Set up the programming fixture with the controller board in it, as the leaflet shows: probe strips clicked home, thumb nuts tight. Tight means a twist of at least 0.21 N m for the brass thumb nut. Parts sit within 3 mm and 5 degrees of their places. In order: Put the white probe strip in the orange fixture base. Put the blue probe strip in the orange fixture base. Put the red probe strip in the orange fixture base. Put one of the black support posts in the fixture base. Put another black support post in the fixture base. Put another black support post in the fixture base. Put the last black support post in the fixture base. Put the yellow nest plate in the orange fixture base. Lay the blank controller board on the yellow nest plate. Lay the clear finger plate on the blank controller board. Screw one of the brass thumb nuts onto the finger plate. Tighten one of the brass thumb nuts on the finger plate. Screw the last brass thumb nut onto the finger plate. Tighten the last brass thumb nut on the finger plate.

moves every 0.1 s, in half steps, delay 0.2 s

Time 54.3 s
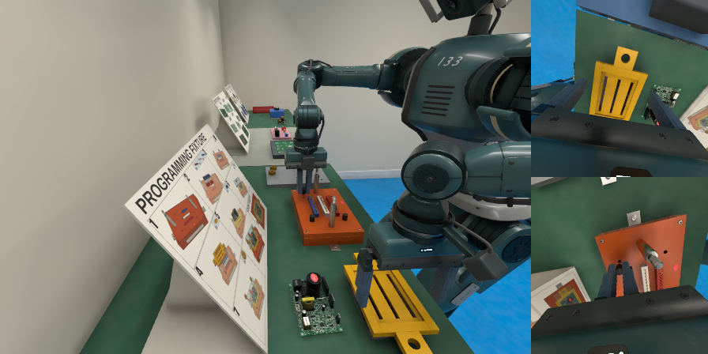C524 R524589418499600500600501504011e538511489 L550588324500600500400500495110e611515283

R500506503
R500510500
R500512500
R500512500
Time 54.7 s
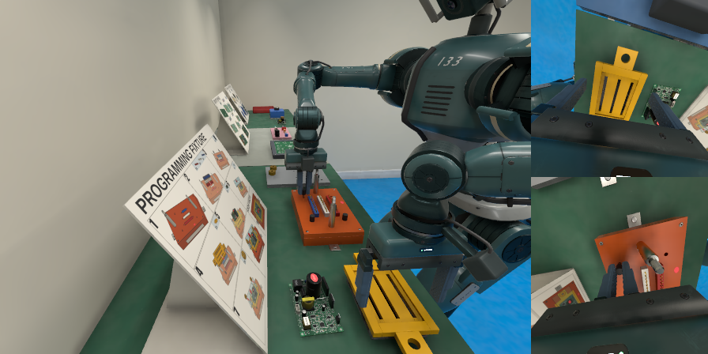C524 R524590419499600500600501504011e538512490 L550588324500600500400500495110e611515283

R500510500
R500508500
hold
hold
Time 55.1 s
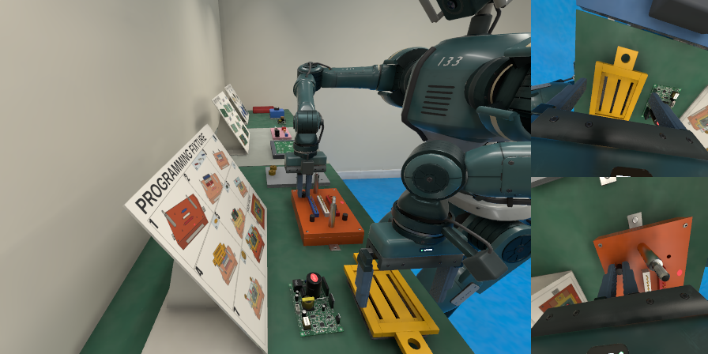C524 R525593419499600500600501504011e538513489 L550588324500600500400500495110e611515283

R500502500500500500510
hold
hold
hold
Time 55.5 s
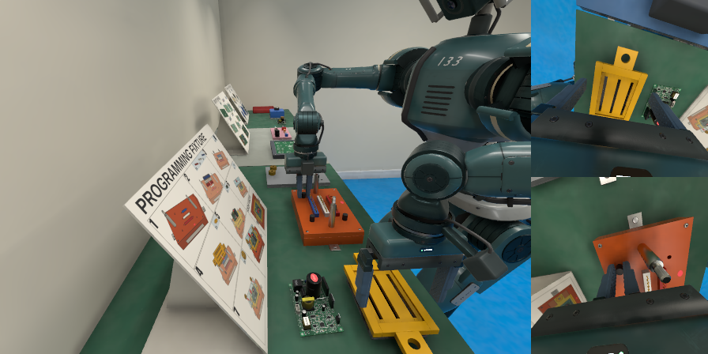C524 R525593419499600500600501504018e538513489 L550588324500600500400500495110e611515283

R500484500
R500460500
R498442516
R495440544
